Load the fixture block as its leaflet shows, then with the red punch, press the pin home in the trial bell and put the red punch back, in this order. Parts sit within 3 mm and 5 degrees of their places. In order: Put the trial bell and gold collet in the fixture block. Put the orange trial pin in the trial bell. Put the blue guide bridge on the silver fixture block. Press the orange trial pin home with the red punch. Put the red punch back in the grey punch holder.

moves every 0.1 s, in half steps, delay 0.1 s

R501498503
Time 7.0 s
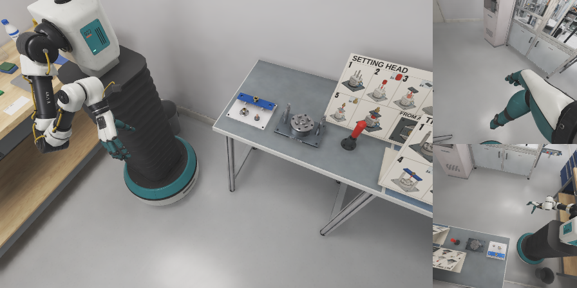C556 R407679373538592503502502400096t515488623i521606624m504606625r487607622l472604602e326682382

R503498503
R505498504
R509498505503498497500
R515500507506498496500
R518500508509498492500
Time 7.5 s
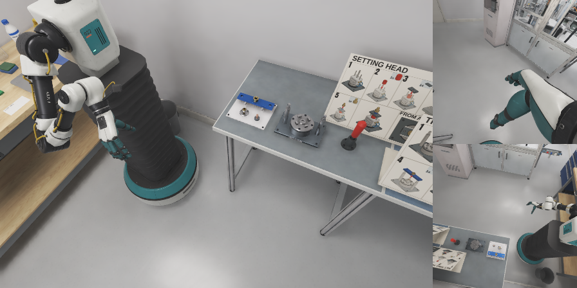C556 R408679374539592504503503400096t515488623i521606624m504606625r487607622l472604602e326682383

R524502510511496491500
R530502512513496487500
R533502515518496485500
R538502519521496482500
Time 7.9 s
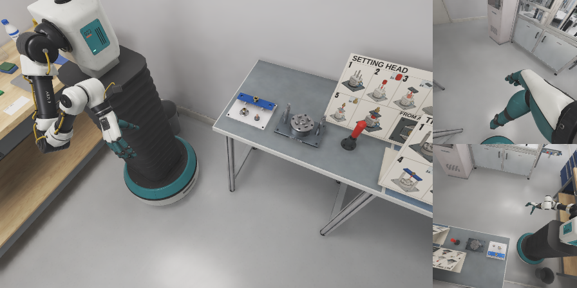C556 R413680375545588512506511401096t515488623i521606624m504606625r487607622l472604602e327683383

R542498520523496480500
R546496521528496478500
R549494524533498475500
R551490525538498473500
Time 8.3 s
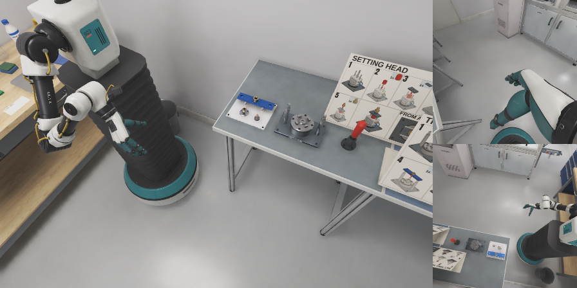C556 R421680380556578528511526404096t515488623i521606624m504606625r487607622l472604602e328684384

R553484526541500471500
R556478522546502469500
R554472520551504466500
R556464516558508464500
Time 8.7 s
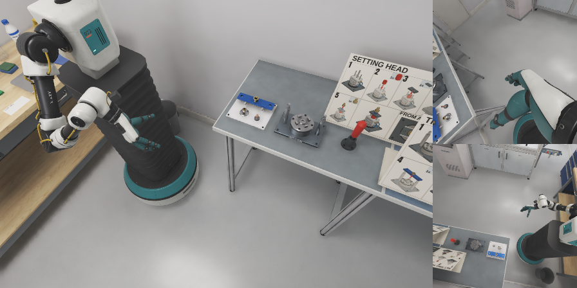C556 R432676385569555547518550415096t515488623i521606624m504606625r487607622l472604602e330685385

R552456509562512464500
R551450498569514462500
R547444484574518461500
R544438468580522461500
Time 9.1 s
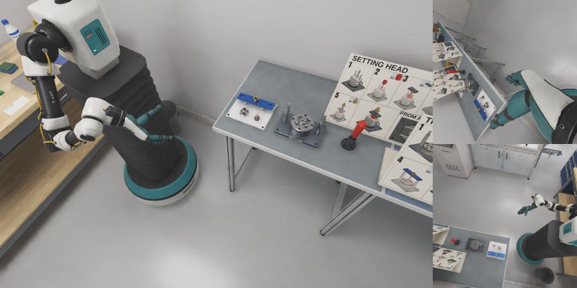C556 R442666386582513556528576441096t515488623i521606624m504606625r487607622l472604602e332685386

R539436452582524462500
R530438434586526461500
R518440420586528461500
R502444410583528460500
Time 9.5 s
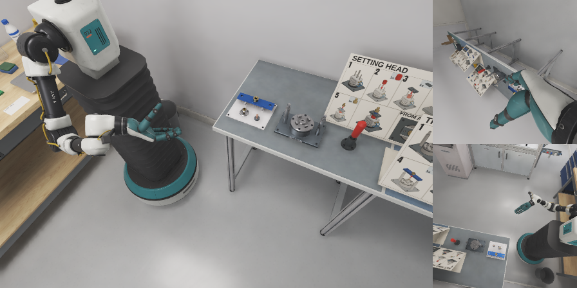C556 R449653374587465535543589483096t515488623i521606624m504606625r487607622l472604602e333686387

R484444406576528460500
R464446410566528460500
R447444417555528461500
R434446424546528462500
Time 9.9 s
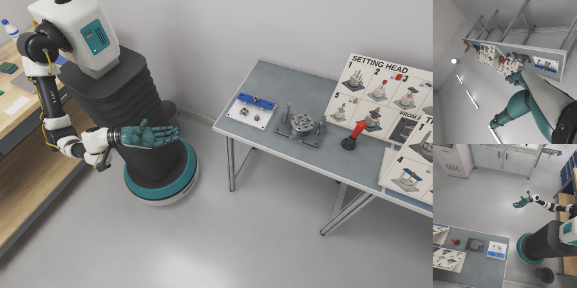C556 R445641354576435495565575515096t515488623i521606624m504606625r487607622l472604602e329686387

R428450430538528466500
R426460436537528472500
R426472436537528476500
R428488436539528483500
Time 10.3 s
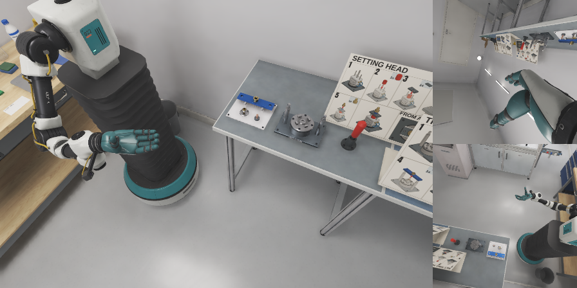C556 R431633338558427463581555520096t515488623i521606624m504606625r487607622l472604602e318683385

R435504436541528490500
R443516443541526497500
R453524451539524502500e458476493
R466528463535518507500
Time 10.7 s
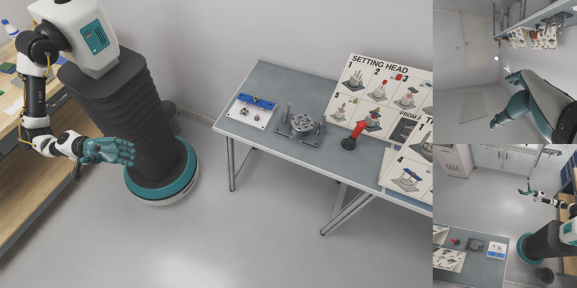C556 R419634326546436438587545519096t515488623i521606624m504606625r487607622l472604602e310678384

R479528474530512512500
R489520482525508513500
R496514480527510513500
R496510473533516509500
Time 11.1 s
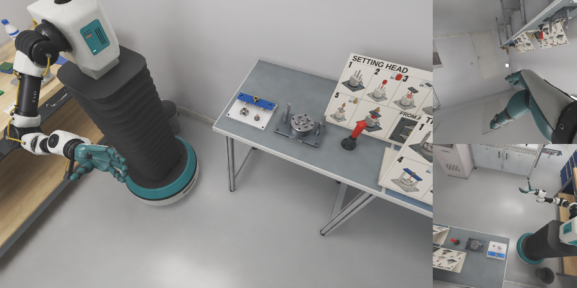C556 R412641318543456421586547521096t515488623i521606624m504606625r487607622l472604602e304673381

R495514469540522507500
R493520470546526500500
R491530470554530495500
R491540470564538483500
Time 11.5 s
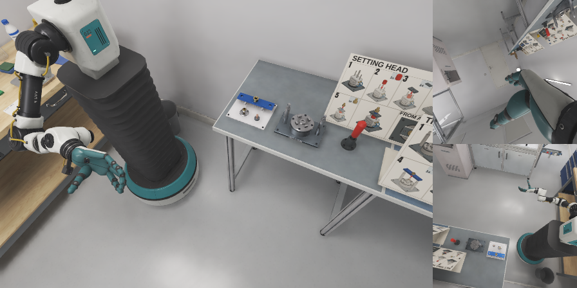C556 R411645312534477409587545521096t515488623i521606624m504606625r487607622l472604602e310675380

R495552471573544471500
R503556478574546461500
R511554485571546458500
R518548495564544460500
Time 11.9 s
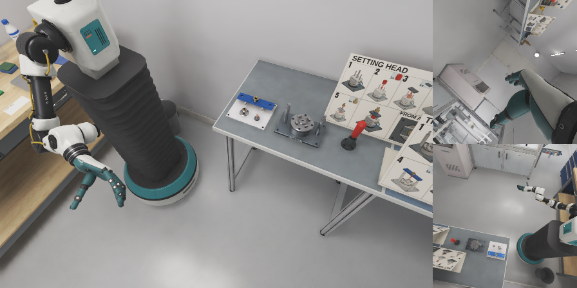C556 R409658305505524403598517509096t515488623i521606624m504606625r487607622l472604602e330683383

R524544504559542461500
R529540514556540464500
R534536519554538463500
R540532526551536466500
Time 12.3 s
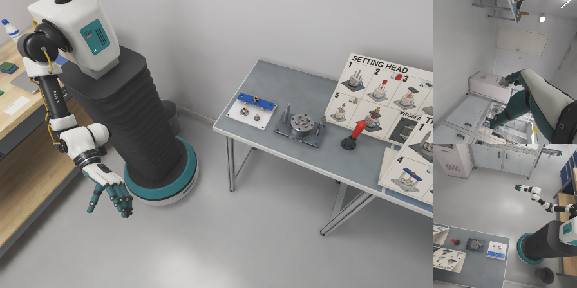C556 R413668306491561421598493484096t515488623i521606624m504606625r487607622l472604602e346686387

R543526529548534469500
R546520534545534473500
R545514536542532474500
R546510538539530477500
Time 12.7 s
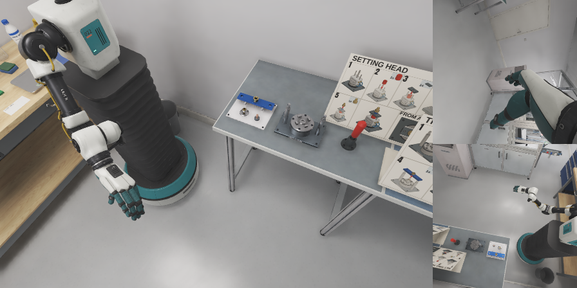C556 R420674311490582443590483461096t515488623i521606624m504606625r487607622l472604602e357685389

R544506540536528480500
R542502539533524481500
R540500538531522483500
R537498535528520486500
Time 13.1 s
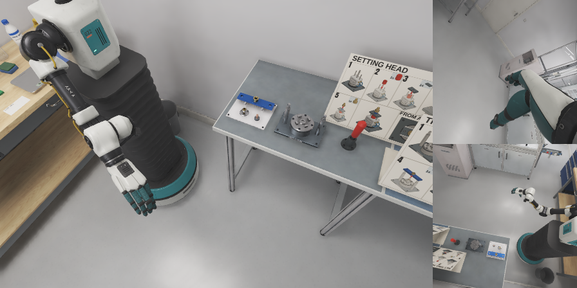C556 R429677319495594467578484440096t515488623i521606624m504606625r487607622l472604602e368683393

R535494535523520489500
R531494533520518490500
R528494530518516491500
R523494526516512495500
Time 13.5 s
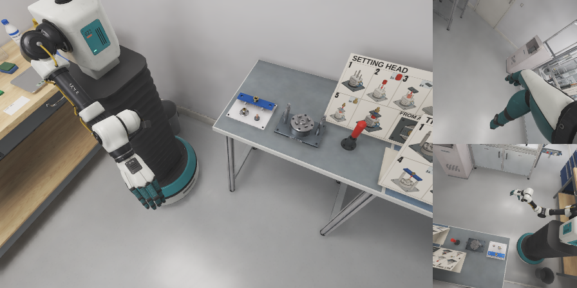C556 R437677327500599486567489427096t515488623i521606624m504606625r487607622l472604602e378680396

R520492521514510496500
R515492518509508497500
R510494514508506496500
R506496513
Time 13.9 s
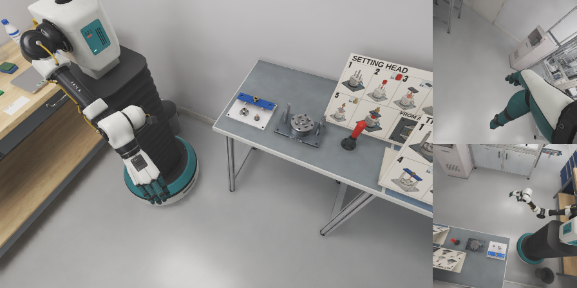C556 R441677331503600494562494422096t515488623i521606624m504606625r487607622l472604602e381678398

R502496507503502499500
R501496504
hold
hold
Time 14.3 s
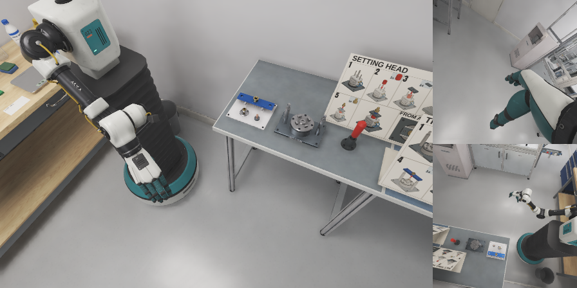C556 R441677332503600496561495421096t515488623i521606624m504606625r487607622l472604602e382678398

hold
hold
R498494506
R498492506
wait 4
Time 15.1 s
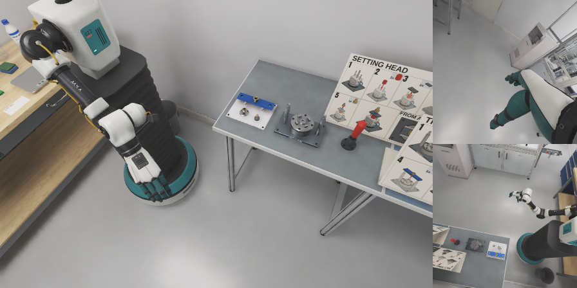C556 R441676332503600496561495421096t515488623i521606624m504606625r487607622l472604602e382678398

B500499502
B500496506
B500492510
B499489515
B499485520
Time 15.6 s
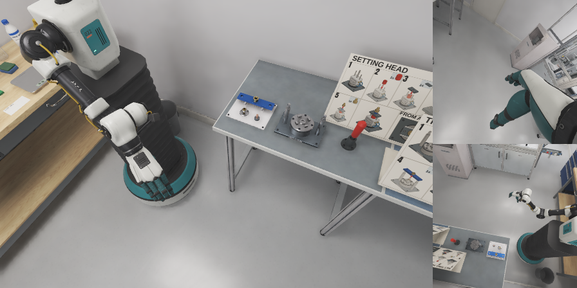C556 R443676332503600496562495422096t515488623i521606624m504606625r487607622l472604602e382678397

B499482525
B499479529
B499476533
B500472537
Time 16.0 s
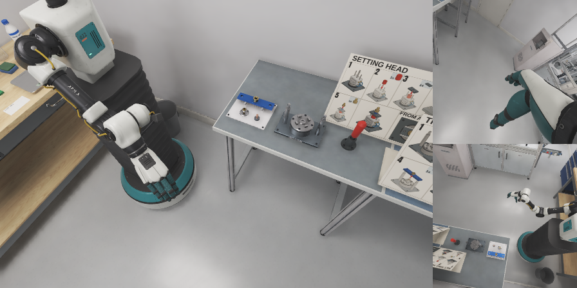C556 R448676332504600496568495427096t515488623i521606624m504606625r487607622l472604602e383678391

B500469541
B499467545
B499464549
B500461553
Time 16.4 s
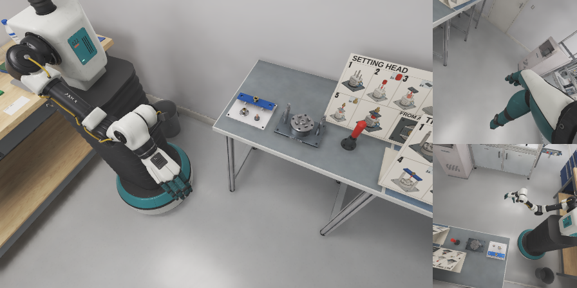C556 R458676333504600497577495436096t515488623i521606624m504606625r487607622l472604602e386678383

R499496504 B500459556
B500457560
B500454564
B500451566
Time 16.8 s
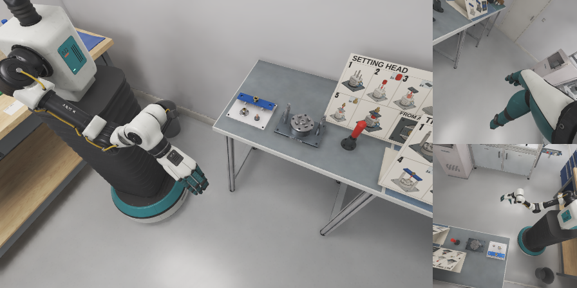C556 R470676337505600497586495450096t515488623i521606624m504606625r487607622l472604602e391678374

B500449568
B500448571
B500447573
B500445575
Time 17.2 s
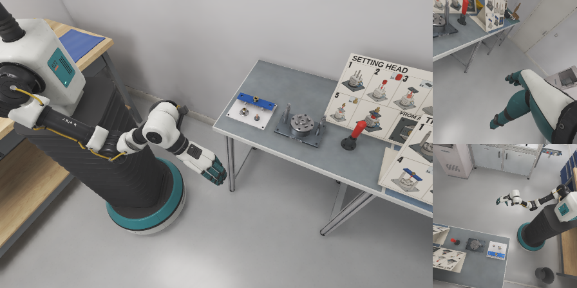C556 R483676343505600498595495468096t515488623i521606624m504606625r487607622l472604602e399678364

B501445576
B501444577
B501442580
B501441580
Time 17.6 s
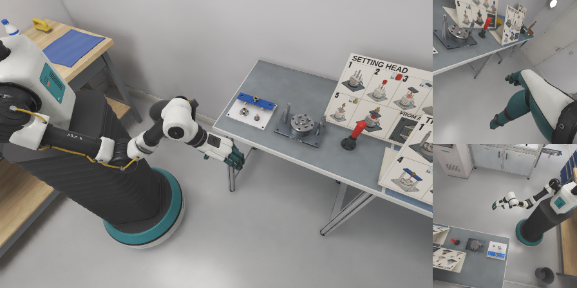C556 R497676355505600499599495490096t515488623i521606624m504606625r487607622l472604602e410678355

B501441580
B500440582
B500441580
B501441581
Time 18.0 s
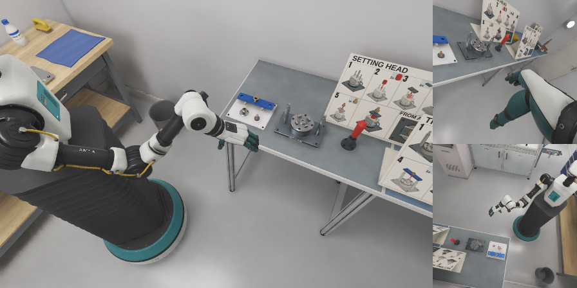C556 R506676366505600501599495511096t515488623i521606624m504606625r487607622l472604602e419678350

B501441580
B501442580
B501443578
B501444577
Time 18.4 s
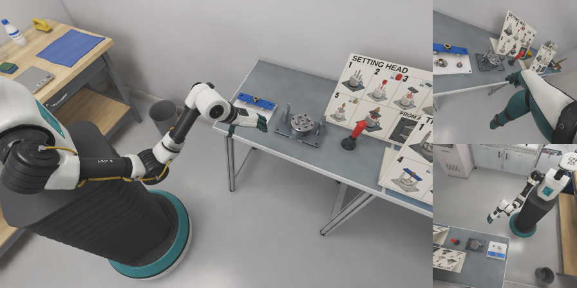C556 R515676384505600502593495536096t515488623i521606624m504606625r487607622l472604602e437678346

B500445575
B500446573
B500447571
B500450568
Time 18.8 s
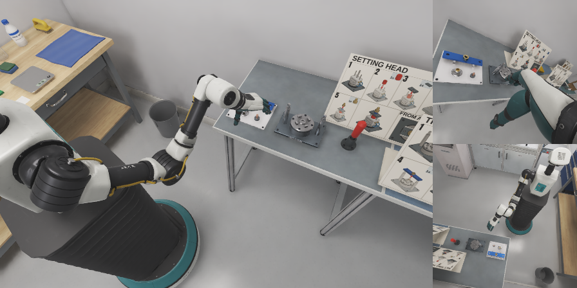C556 R518676400504600503583495556096t515488623i521606624m504606625r487607622l472604602e450678346

B500452567
B500453564
B500455561
B500458557
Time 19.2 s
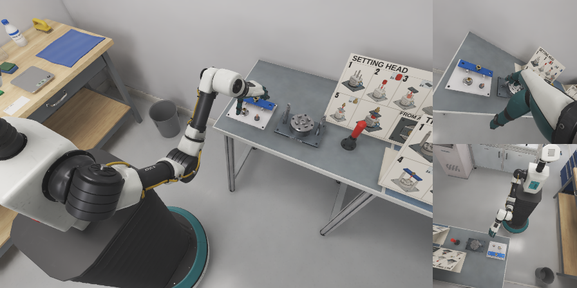C556 R518676415504600504571495571096t515488623i521606624m504606625r487607622l472604602e461678348

B500460555
B500463550
B499466546
B499469543
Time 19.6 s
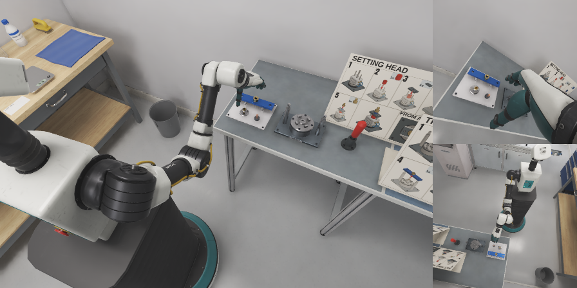C556 R516676426503600504559495581096t515488623i521606624m504606625r487607622l472604602e470678352

B499472539
B500475534
B499478530
B499481526
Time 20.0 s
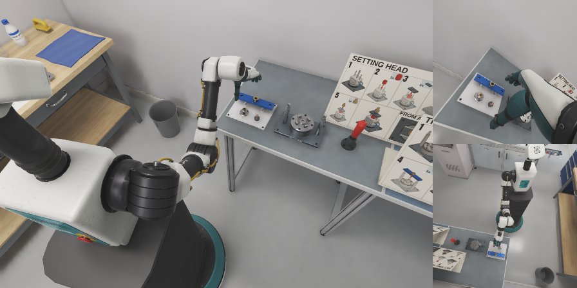C556 R513676434503600505550495587096t515488623i521606624m504606625r487607622l472604602e476678355

B499484521
B500488517
B500491512
B500495507
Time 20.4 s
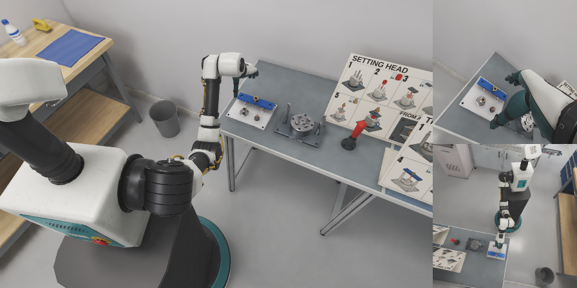C556 R512676438502600505544495589096t515488623i521606624m504606625r487607622l472604602e478678357

hold
hold
hold
hold
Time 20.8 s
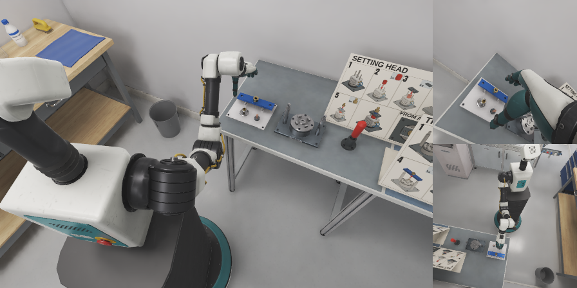C556 R511676439502600505544495590096t515488623i521606624m504606625r487607622l472604602e479678357

hold
hold
Ri499500500m500491500r500498500
Ri497500500m500470494r500475500l501490505
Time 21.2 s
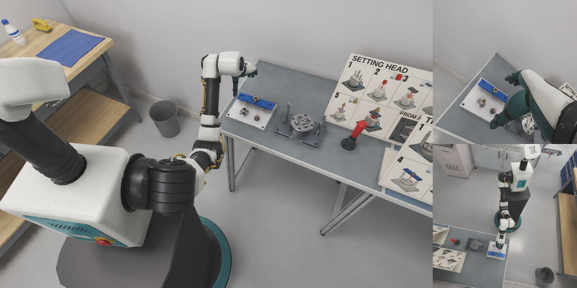C556 R512676439502600505544495590096t515488623i521606624m504606625r487607622l472604602e479678357

Ri495500500m501448474r501445484l504460505
Ri495500500m502450454r502442459l507438483
Rm502471458r502463447l506449456
Rm501491476l503477457
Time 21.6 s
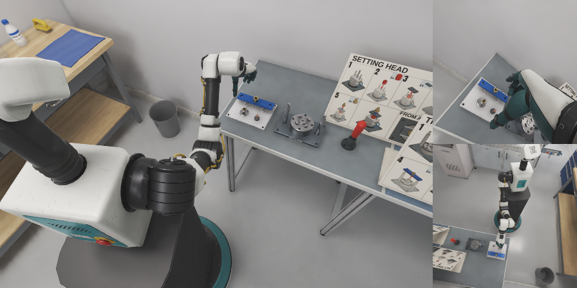C556 R512676439502600505544495590073t515488623i516605624m505547589r489545592l477549597e479678357

Rl500498475
Rm500500498r500500496l500501494
Rl501500498
Rl501500498
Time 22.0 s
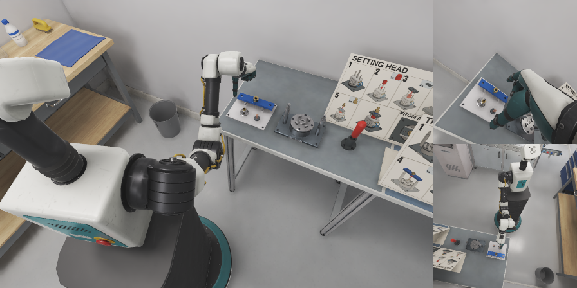C556 R512676439502600505544495590072t515488623i515605624m506544575r490540567l479538562e479678357

R498502499503500499500t500509502i500485502
R501518503505502497500t500512501i500482498l500501498
R504542506508504494500t500513501i500485496
R506568508515506492500t500510497i501487483
R506588508520506490500t500510492i501489485
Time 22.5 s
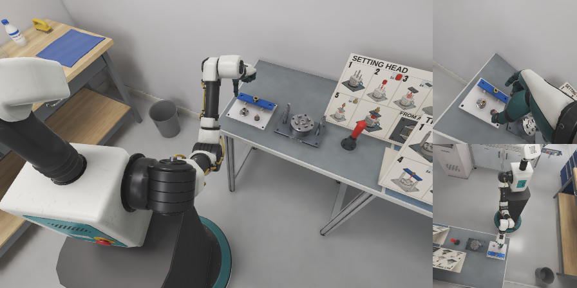C556 R513681440505600508545490589049t515501625i515586621m506544575r490540566l479539560e478682352

R503596503523504489500t500512484i501491490
R501588498523502489500t500510485i501491497
R498570493518500491500t501511490i501494499
R496542494513500494500t501511496i501495500
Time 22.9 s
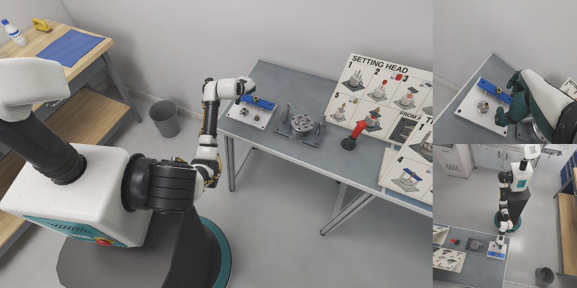C556 R514699442512597522546475585027t516516609i517572608m506544575r490540566l479539560e474691339

R497520497t501507499i500499500
Rt500503499i501492498m500500498r500500498l500500499
Ri500498500m500499500r501500500l501500500
Rt500502500
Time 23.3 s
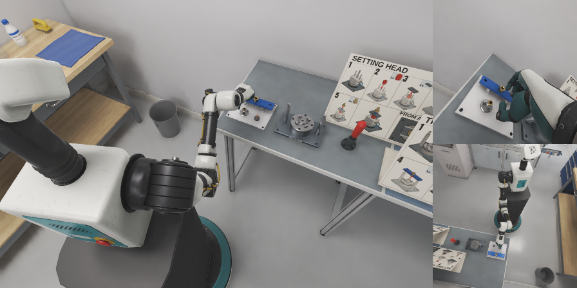C556 R514704441514596526545471584015t517524606i518566607m506544573r490540565l478539559e474692337

Rt501505499i501496499m500500499r500501500l501500500
Rt501501500i500501500m500501500r499500500
hold
R497496497501500498500t500499501m500500501
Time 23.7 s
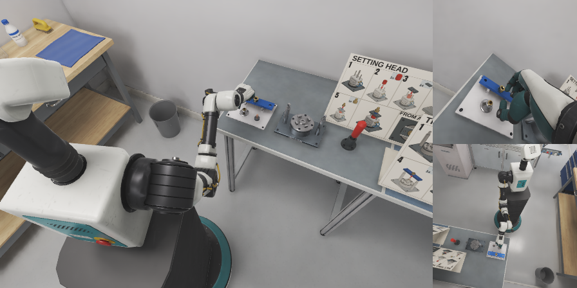C556 R514704441513596526545471584012t517527606i518565607m506544573r490540566l479539559e474692337

hold
hold
R499504502497494501500
R503512505492488504500
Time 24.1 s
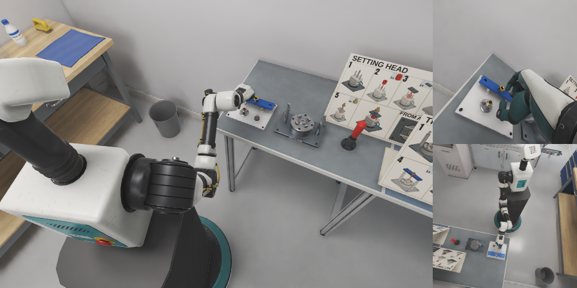C556 R514704441514596526545471584014t517526607i517567607m506543574r490540566l479539559e474692337

R508522509484480505500
R511528512479474506500
R510532516477470507500
R510534516477468507500
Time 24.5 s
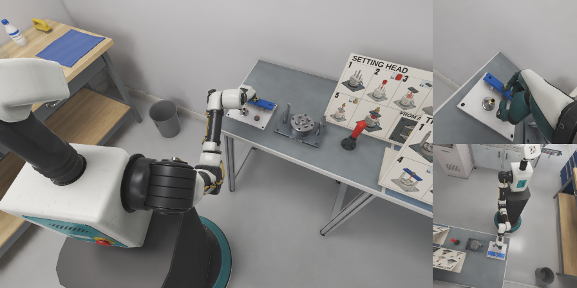C556 R515709443508598517533482592014t517526607i517567607m506543574r490540566l479539559e481689341

R508534515479470508500
R509538511479472506500
R506538508485480506500
R503540503491486503500
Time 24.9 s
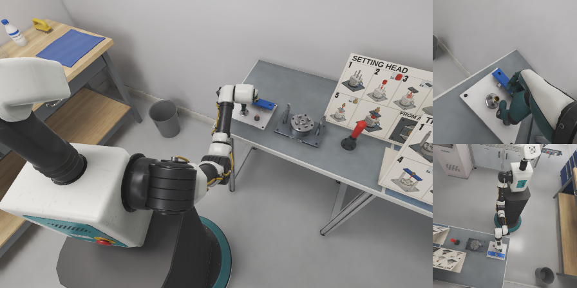C556 R517717445501600503515497599014t517526607i517567607m506543574r490540566l479539559e487683347

R500534500
R498528499
R496516499
R496508499
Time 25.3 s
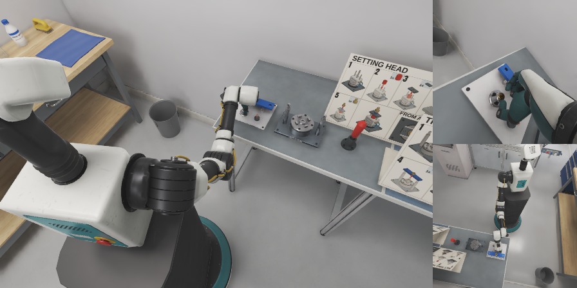C556 R517724446500600500511500599014t517526607i517567607m506543574r490540566l479539559e487683348

hold
hold
hold
Rt500505500i500495501
hold
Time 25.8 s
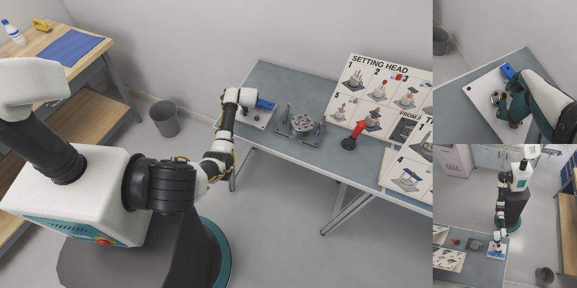C556 R517725446500600500511500599012t517527607i517566608m506543574r490540566l479539559e487683348

Ri500495500
Rt500502500i501494500
Rt500497500i501494500
Rt500498499i500498499
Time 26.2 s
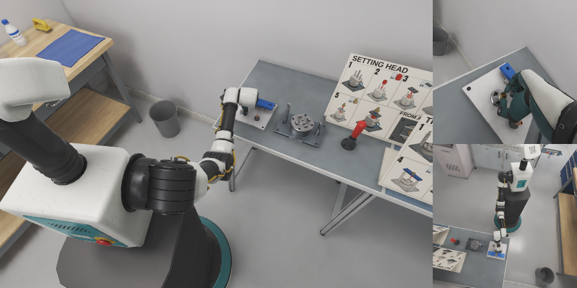C556 R517725446500600500511500599006t517531607i518562609m506543574r490540566l479539559e487683348

Rt501504497i501496496m500500498r500501498l500500499
Rt501509496i501494495m500500497r500500497l500500497
Rt501509497i501492496m500500497
Rm500500497r500500497l501500497
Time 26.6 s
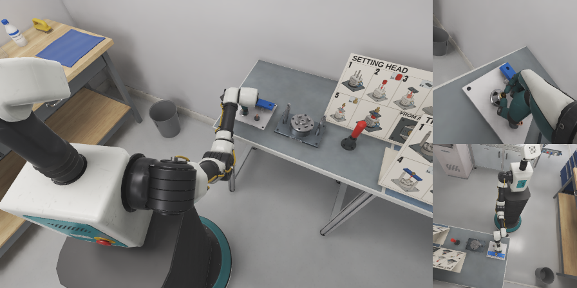C556 R517725446500600500511500599004t518532606i518559607m506543572r490540564l479539557e487683348

Rt501508497i502491496m500500497r500500497
Rm500500497l501501498
Rm500500497r500501497l500500498
hold
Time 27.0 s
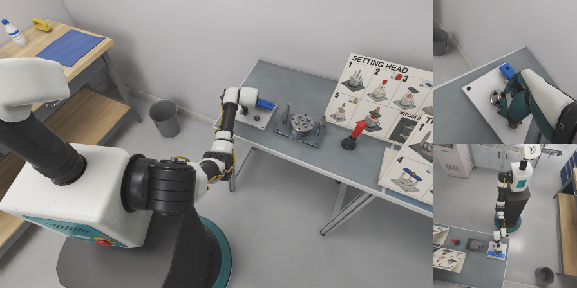C556 R517724446500600500511500599004t518532606i519559608m506543568r490540560l479540554e487683348

R496496499m500500497r500501497l500500498
R496492499
R496482499
R499468497m500501498r500501499l500501499
